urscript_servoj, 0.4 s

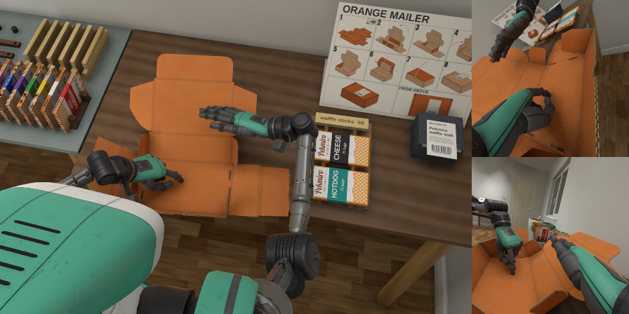R joints 52 17 -19 54 92 -85 -55, 573 -87 853, -27 55 -79, 43 80 42, 29, tips 56 104 74, 27 144 97, 4 152 103, -18 144 98, -40 122 86. L joints 31 40 -46 114 40 -62 7, 453 73 770, 0 0 -100, -72 69 0, 0, tips 33 -78 94, 29 -111 121, 5 -40 64, -10 -38 59, -22 -37 54. Torso joints 231. Base. Camera -77 -252 1890, 51 11 -85, 20 -98 -1
servoj([0.9018, 0.2889, -0.3256, 0.9366, 1.6011, -1.4798, -0.9576]) # right
rq_move(179) # right
set_thumb([0.056, 0.104, 0.074]) # right
set_index([0.027, 0.144, 0.097]) # right
set_middle([0.004, 0.152, 0.103]) # right
set_ring([-0.018, 0.144, 0.098]) # right
set_little([-0.040, 0.122, 0.086]) # right
servoj([0.5451, 0.7039, -0.7982, 1.9833, 0.7036, -1.0738, 0.1274]) # left
rq_move(255) # left
set_thumb([0.033, -0.078, 0.094]) # left
set_index([0.029, -0.111, 0.121]) # left
set_middle([0.005, -0.040, 0.064]) # left
set_ring([-0.010, -0.038, 0.059]) # left
set_little([-0.022, -0.037, 0.054]) # left
set_torso([0.231])
set_base([0.000, 0.000, 0.0000])

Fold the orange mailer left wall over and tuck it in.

servoj([0.8685, 0.2508, -0.2896, 0.7710, 1.6547, -1.5106, -1.1134]) # right
rq_move(176) # right
set_thumb([0.057, 0.103, 0.074]) # right
set_middle([0.004, 0.153, 0.102]) # right
set_ring([-0.018, 0.145, 0.097]) # right
servoj([0.5578, 0.6910, -0.8121, 1.9648, 0.7001, -1.1032, 0.1258]) # left
set_thumb([0.033, -0.079, 0.095]) # left
set_index([0.029, -0.106, 0.123]) # left
set_base([0.000, 0.000, 0.0001])
